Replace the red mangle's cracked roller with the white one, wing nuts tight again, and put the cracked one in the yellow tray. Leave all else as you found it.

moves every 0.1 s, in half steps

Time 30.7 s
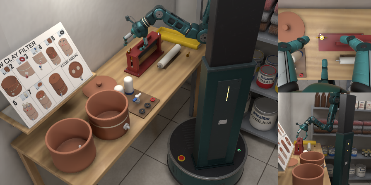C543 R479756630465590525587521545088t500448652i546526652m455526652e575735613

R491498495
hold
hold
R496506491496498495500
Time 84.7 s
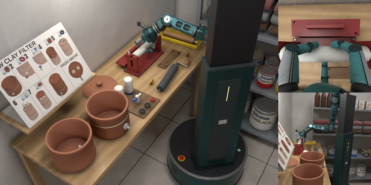C543 R491783657460588526586526545045t500474649i523513650m465520652e585736613

R503546499i480491490
R503544499i480491490
R502540501i480491490
R501530498i480491490
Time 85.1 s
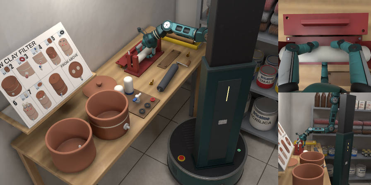C543 R491793657459588526586526545045t500474649i523513649m465520652e584736614

R501518498i480491490
R501506498i480491490
R503500499i480491490
Ri480492491
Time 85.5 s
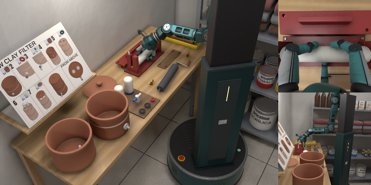C543 R491795657459587527585526545045t500474649i523513649m465520652e584736614

Ri480492491
R503502499t500509496i485494493m525486490
Rt500503499i495498498m509495498
Rt500499500i501500500m500500501
Rt500499500m499500500
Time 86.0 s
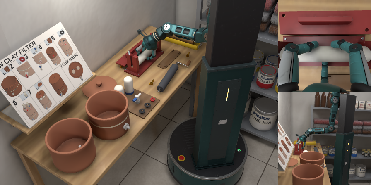C543 R491795657459587527585526545047t500473650i524514650m464521652e584736614

Rt500498500i501501500m499501500
Rt500498500i502501500m499501499
Rt500492501i507504501m496502500
Rt500481502i517510502m491505500
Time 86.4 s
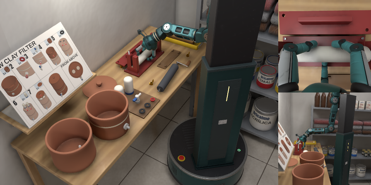C543 R491795657459587526585526545052t500470650i525515649m462522652e584736614

Rt500474502i525514502m488507500
R500500500t500483502i522513502m492505500
Ri509505501m497502500
Ri500500501m501499500
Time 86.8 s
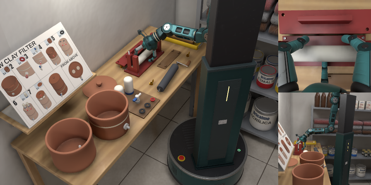C543 R492796657460588526586526545093t500447652i549528652m452528653e584736614

Rt500501500i496498500m503498500
hold
R500496500
R505476498
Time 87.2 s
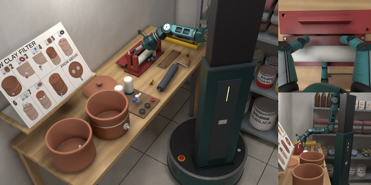C543 R492796657459588526586526545088t500448652i546526652m455526653e584736614

R511454492
R519442483501500503500
R527442472
R546460450500496504500
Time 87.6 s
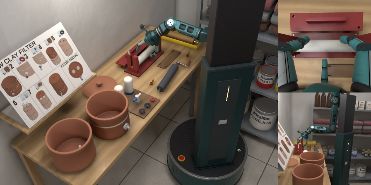C543 R496784653458587527585527545088t500448652i546526652m455526653e589736610

R559478430498494504500
R569492417496492500500
R567494416496492495500
R567500416492492489500
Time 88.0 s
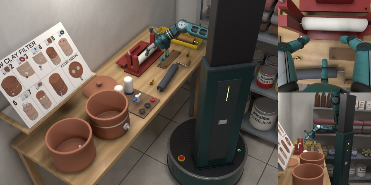C543 R510782636458588522583528549088t500448652i546526652m455526653e605734601

R566502418489492483500
R565504419487490474500
R565506419487490470500
R562510420486492467500
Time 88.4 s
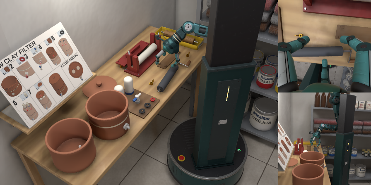C543 R524783619473596512584517552088t500448652i546526652m455526653e617731601

R559514425488494468500
R546518441489496474500
R531520460493496480500
R516514479495498488500
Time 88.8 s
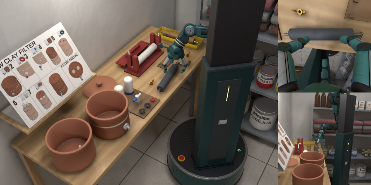C543 R533786608490599506584506554088t500448652i546526652m455526653e620730608

hold
hold
hold
R485512510
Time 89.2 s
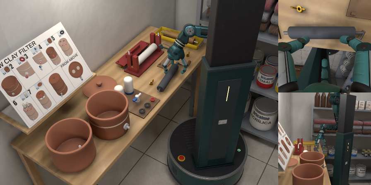C543 R534787607491599505584505554088t500448652i546526652m455526653e620731608

R472526519
R458538527
R454546530
R467548523
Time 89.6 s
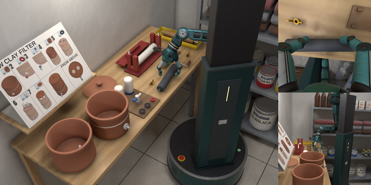C543 R525795613491599505584505554088t500448652i546526652m455526653e611733606

R485546510
R498540504
R500532500
R500520500
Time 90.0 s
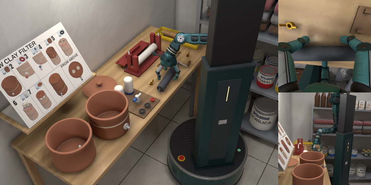C543 R524803613491599505584505554088t500448652i546526652m455526653e608734607

hold
hold
hold
Rt500503500i498499500m502499500
Rt500508500i493496500m507496500
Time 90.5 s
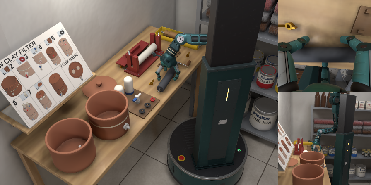C543 R524804613491599505584505554087t500448652i545526652m455526653e608734607

Rt500512500i490494500m510494500
Rt500512500i490494500m510494500
Rt500512500i490494500m511494500
Rt500512500i490494500m499500500
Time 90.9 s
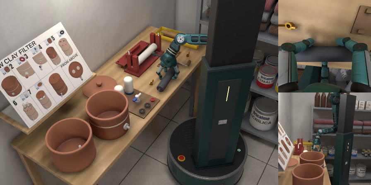C543 R524804613491599505584505554066t500460652i536521652m463521653e608734607

Rt500501500i499499500m502499500
Rt500503498i494497498m509495497
Rt500510495i485491493m522487492
Rt500521491i473485487m532481486
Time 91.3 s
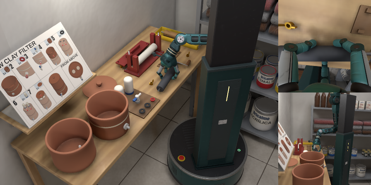C543 R525804613491599505584505554052t500468651i528516651m466520652e608734607

Rt500520492i475486488m531482486
Rt500521492i475486487m534480484
R500494500i477487488
R500486500t500518493
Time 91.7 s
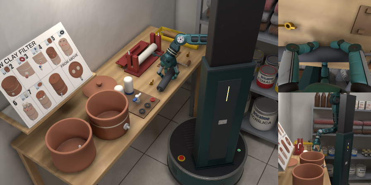C543 R524804613491599505584505554044t500475649i522513649m465520652e608734607

R500474500
R500460500t500516493i479488489
R501448498
R501450498
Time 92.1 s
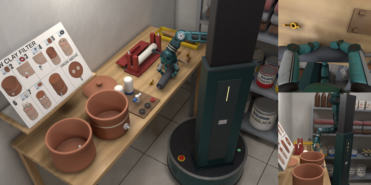C543 R524797613490599505584505554043t500475650i521512649m465520652e609734606

R500460500
R502478501
R500490500
hold
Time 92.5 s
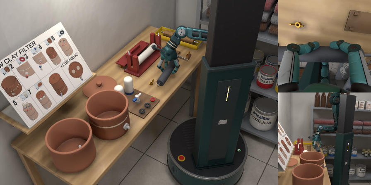C543 R524792613491599505584505554043t500475650i521512649m465520653e609734606

hold
hold
R495472509501502503500
R488448521502502505500
R474432543504504509500
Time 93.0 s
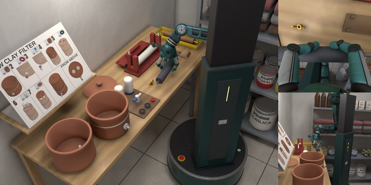C543 R523787615489599506584507553043t500476650i521512649m465520653e609734606

R461432563507506513500
R450436578509508516500
R449444584509508516500
R447452585511508517500m535480484
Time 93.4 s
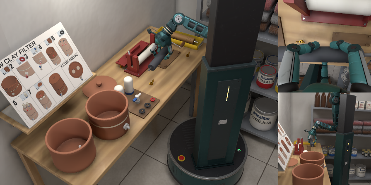C543 R514775630478597512586513550043t500476649i521512649m465520653e600736606

R446458586512508520500i480489489
R445464588510506519500
R445468588509506516500
R443474587508506514500t500513494i481489490
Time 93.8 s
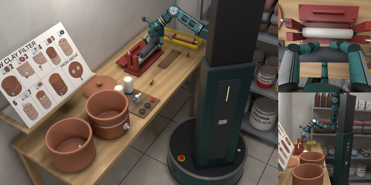C543 R503769647468593519586520547042t500476649i521512649m465520653e589736610

R445486579507506513500i482490490m534480485
R463506550
R486524522
R499520502t500512494i482490491m534481485
